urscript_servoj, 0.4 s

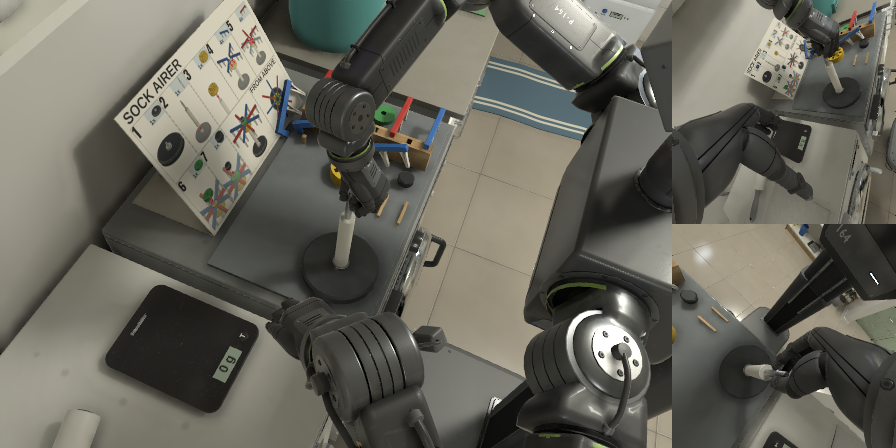R joints 116 9 -112 96 132 -77 -112, 411 22 241, 34 3 -94, -94 -8 -34, 7, tips 13 27 104, 20 46 106, 5 47 105, -8 34 53, -18 33 48. L joints 102 96 -70 134 108 -81 7, 337 306 343, -6 5 -100, -82 57 8, 81, tips 13 10 103, 18 -89 104, 3 -90 105, -11 -90 102, -24 -88 86. Torso joints 786. Base. Camera 264 512 939, 18 -52 -83, -91 -42 7
servoj([2.0286, 0.1583, -1.9606, 1.6695, 2.3027, -1.3451, -1.9537]) # right
rq_move(234) # right
set_thumb([0.013, 0.027, 0.104]) # right
set_index([0.020, 0.046, 0.106]) # right
set_middle([0.005, 0.047, 0.105]) # right
set_ring([-0.008, 0.034, 0.053]) # right
set_little([-0.018, 0.033, 0.048]) # right
servoj([1.7810, 1.6813, -1.2233, 2.3462, 1.8862, -1.4171, 0.1199]) # left
rq_move(0) # left
set_thumb([0.013, 0.010, 0.103]) # left
set_index([0.018, -0.089, 0.104]) # left
set_middle([0.003, -0.090, 0.105]) # left
set_ring([-0.011, -0.090, 0.102]) # left
set_little([-0.024, -0.088, 0.086]) # left
set_torso([0.786])
set_base([0.000, 0.000, 0.0000])

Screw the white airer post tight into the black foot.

servoj([2.0956, 0.2105, -2.0442, 1.7281, 2.3610, -1.0614, -1.2112]) # right
rq_move(255) # right
set_thumb([0.013, 0.036, 0.102]) # right
set_index([0.019, 0.041, 0.104]) # right
set_middle([0.005, 0.043, 0.103]) # right
set_ring([-0.008, 0.034, 0.050]) # right
set_little([-0.018, 0.034, 0.045]) # right
servoj([1.7815, 1.6799, -1.2225, 2.3463, 1.8861, -1.4180, 0.1216]) # left
set_base([0.000, 0.000, -0.0004])
